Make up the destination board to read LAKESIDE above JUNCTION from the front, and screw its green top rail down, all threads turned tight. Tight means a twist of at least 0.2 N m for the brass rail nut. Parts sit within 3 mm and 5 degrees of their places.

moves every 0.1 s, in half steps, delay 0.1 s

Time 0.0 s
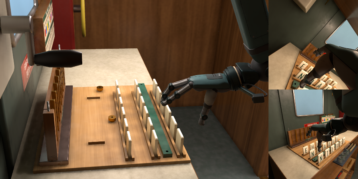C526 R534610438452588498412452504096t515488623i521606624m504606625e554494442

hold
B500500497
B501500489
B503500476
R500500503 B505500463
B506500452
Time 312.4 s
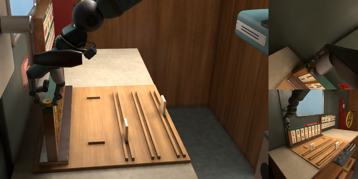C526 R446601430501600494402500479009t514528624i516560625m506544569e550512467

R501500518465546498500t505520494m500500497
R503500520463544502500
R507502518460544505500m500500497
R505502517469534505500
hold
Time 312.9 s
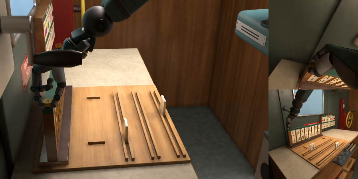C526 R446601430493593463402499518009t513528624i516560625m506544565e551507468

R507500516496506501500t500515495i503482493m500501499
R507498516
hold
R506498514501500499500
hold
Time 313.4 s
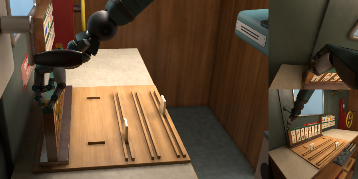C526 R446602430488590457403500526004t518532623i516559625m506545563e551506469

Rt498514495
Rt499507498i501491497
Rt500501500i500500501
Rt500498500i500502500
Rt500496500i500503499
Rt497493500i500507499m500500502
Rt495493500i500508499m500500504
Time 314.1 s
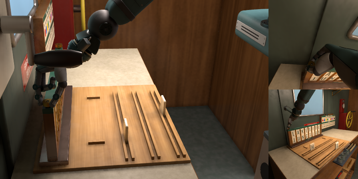C526 R446602432489590457404500526011t521528624i516564625m506545563e551506469

Rt494493500i499508500m500500506
R501500499t496498500i499503500m500500506
R500498494518482499500t499500500m500500506
R496498490545450495500t500502500m500499505
R494496489565424498500
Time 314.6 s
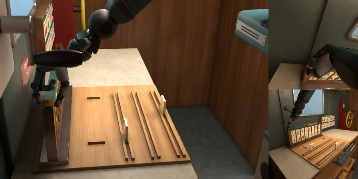C526 R447601432493593464402499518022t515521624i515572625m506544571e551508469

R497496489569412505500
R503496489566410516500
R507500490563410528500
R511502492560412539500t500504500i500497500m500500501
R513504493560416550500
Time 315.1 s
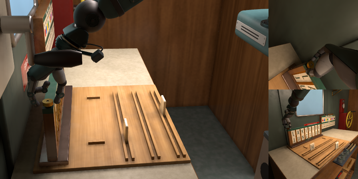C526 R446601431490598514414499450020t515522624i515572625m506544574e551511466

R513504496546438544500i500496500
R509502497524468524500t500500501i500497500
R499500499500498500500t500498500i500497500
R494498500485522481500i500497500
R493496504475534471500i500496501
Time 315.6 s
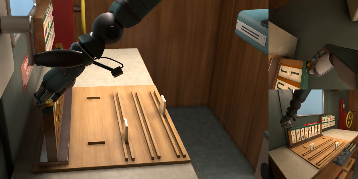C526 R447602431457585531441500419016t515524625i515567625m506543574e552506464

R493496504472540469500
R494498503471542473500i500495500
R496498504471544476500i500493499
R496498507470544481500i501493499
R496498507470546484500t501503500i501495499m500500499
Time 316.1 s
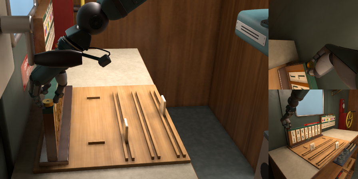C526 R446601431489598517416500446014t515523624i515562626m506543574e551512466

R499498507469546486500t501510498i502489496m500500497
R500500508469546488500t502518496i503482493
R501500510469546491500t502522494i503478491m500500497
R503500511466546494500m500500497
R503500514466546497500t502519494m500500497
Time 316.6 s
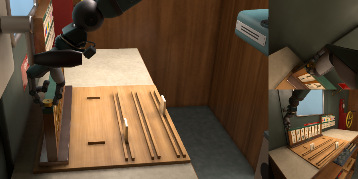C526 R446601431501600494402500480010t515527624i515560625m507544572e550512467

R504500516465546501500m500500497
R504502516463544502500t504518495m500500497
R505502517462542504500
R505502517469534505500t506517495m500500497
hold
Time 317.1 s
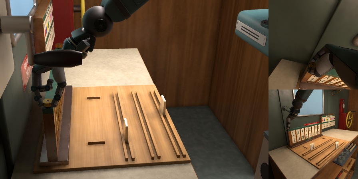C526 R446601430493593463402500518009t511528623i515560625m507544567e551507469

Rt506517495i504480492m500500497
hold
Rt499514495m500501498
Rt499507498i500491496m500501500
Rt499500500i498499500m500500501
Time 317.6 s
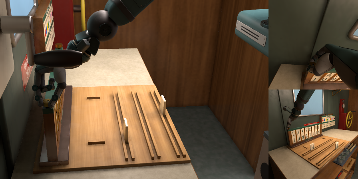C526 R446602431488590457403500526005t519531623i519557625m507544563e551506469

Rt499498500i498502500
R506498511t498496500i498503500
R506498509500500500500t497490500i498512499m500499503
Rt495489500i498514499m500498504
Rt496489500i499513499m500499507
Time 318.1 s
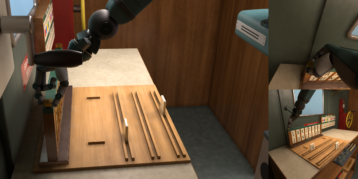C526 R446601433488590457404500527018t518523624i516567625m507544566e551506470

Rt498498501i500505500m500500506
R501500499i500500501m499501505
hold
Rt500502500
R500500503i500499500m500500501
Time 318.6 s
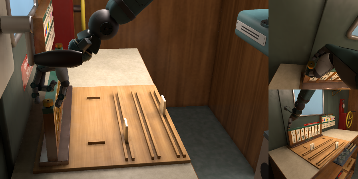C526 R447601432488590457403500526026t515518625i515575626m506543573e551505469

hold
R500498500
R501486499t500496500i500503500
R501462499
R514446503503496500500t500497500
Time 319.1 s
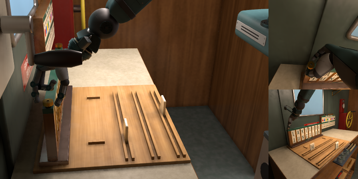C526 R447600432488590457403500526027t515517624i515576626m506543574e551505469

R537442503510490499500
R564450505514484497500
R585462507520478497500
R596472509524472496500
R599476509524470496500
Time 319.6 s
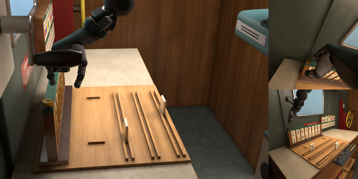C526 R463587435495595469401498511030t515516624i515578626m506543574e561484471

R589478508521472496500
R569482505517478497500
R544490502511486497500
R520496500506492497500
hold
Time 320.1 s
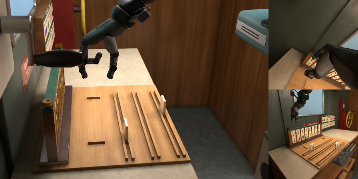C526 R478584437501598481400499494030t515516624i515578626m506543574e568473472

R501500499
hold
R492502497503498500500t500503500i500497500
R472506494507492501500t501510499i501490499m500500498
R448512490513484504500t500504500i500496500m500501500
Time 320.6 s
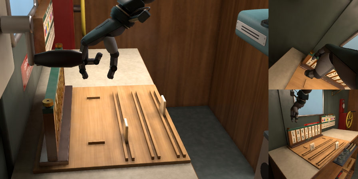C526 R477584436501598482400500493028t515517624i515576626m506543574e568474471

R429518488518478504500t500512498i501489498m500500498
R420518486521474504500t499498500i499502500m500500501
R418518485523472506500
R421520485521472507500t500495501
R427520485521472507500i500502500
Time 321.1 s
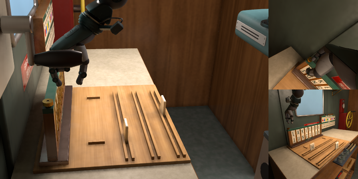C526 R456589433499600501405500469022t515521624i515573625m506543574e556493468

R439528489517476506500
R456544492510486504500
R475550497
R490542498501498501500
R499526499
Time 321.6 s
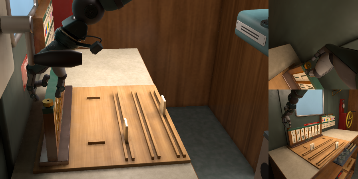C526 R446598432496600509409501458023t515520624i515573625m506543574e551509466

R501514499
R500508500
hold
R501502501
hold
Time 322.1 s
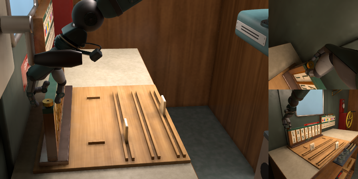C526 R446601432496599509409500458023t515520624i515573625m506543574e550513466

hold
hold
Rt500506500i500496500
hold
Ri500496500
Rt500504500i500496500
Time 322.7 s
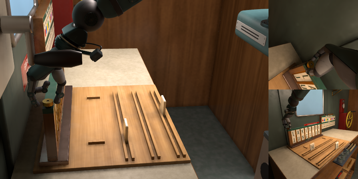C526 R446601432496599509409500458017t515525624i515570625m506543574e550513466

Rt500499500i500496500
Ri500496500
Ri500496500
Ri500496500
Ri500496500
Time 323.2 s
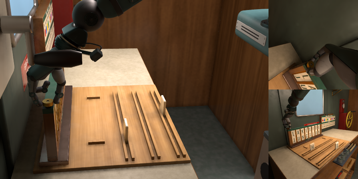C526 R446601432496599509409500458015t515524624i516566625m506543574e550513466

Ri500495500
Rt501508498i501494498
Rt501513497i502489496m500500497
R501500501497504500500t501511498i501491497
R500500503489516497500m500500497
R499498504479530493500m500500497
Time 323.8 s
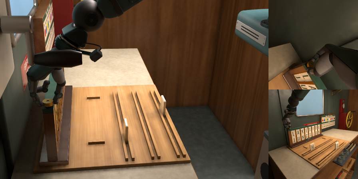C526 R446601432496600508408500460011t515527624i516563625m506543571e550513466

R500500506473540493500m500500497
R501500507470542493500t503512497i501488496m500500497
R503500509470540495500t505514497i502486496m500500497
R501500510469540497500t506516496i502484495m500500497
R503502511469540500500t504518495i503482493m500500497
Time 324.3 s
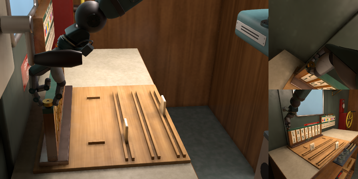C526 R446601431500598481400499496010t514528624i516563625m506544567e550510468

R504502513467538501500t504519494i503480492m500500497
R506502511467538504500t504520494i504479492
R506502509469534505500m500501498
R504502507479522504500
hold
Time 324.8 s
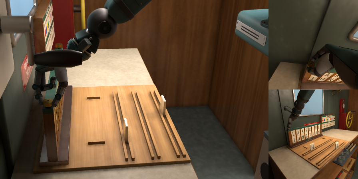C526 R447602432489590458403500526009t513529624i518562625m506544563e551505469

hold
R501500501
R503500503496504501500t506519494
R506504506472524511500
R508508509446542522500
R510510510429546533500t508519494i501480492
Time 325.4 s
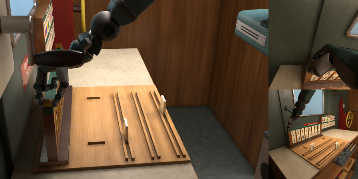C526 R447602432483586452405500532009t513529624i518563625m506545563e551504470

R510512510429538539500
R507508510452522528500
hold
R500500506494502503500t510517495
R500500506
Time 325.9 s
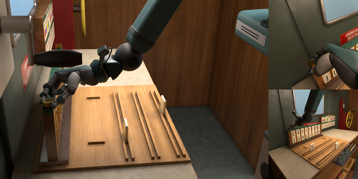C526 R447602432452551428417500556009t513530623i517564626m506545563e550509470

hold
Rt503513496i501484495
Rt498504499i500496499
Rt496499500i500502501
Rt497497500i501504500
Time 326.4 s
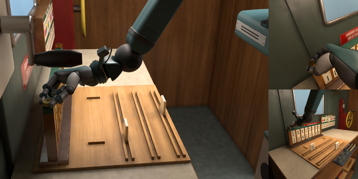C526 R447602432451550428417500556010t518529624i516564625m506545563e550509470

Rt498495500i501506500
R501498504500500500500t498494500i500506500m500499505
Ri499505500m500498507
Rt499498501i498502500m500498508
R499498499506498497500m500500506
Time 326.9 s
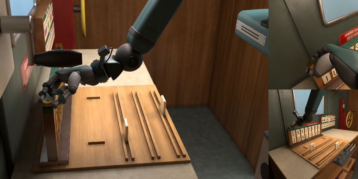C526 R447602433451550428417500556020t515523624i516571626m506543567e550509470

R494494494534486481500m500501504
R490490493565468464500m500500502
R490484490582450461500m500501502
R492488491582438470500
R493492490578428480500
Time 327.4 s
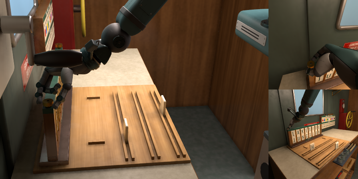C526 R447602433476581446408498538020t515522625i515572626m506543573e551504470

R496496490574422489500
R499496487569416502500
R504498487565414512500
R509500489561414522500
R510502490559416532500t500507500i500494500
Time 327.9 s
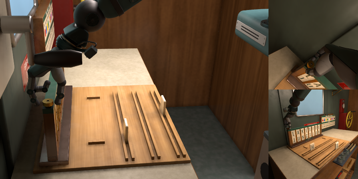C526 R446601432496600507408499461021t515522625i515572626m506544574e551511466

R511504492558418544500
R513504493552428550500t500507500i500493500
R510502496532456536500t500501499i500493499
R504500499511486511500t500501499i501493500
R496500501492512489500t500508498i501494498
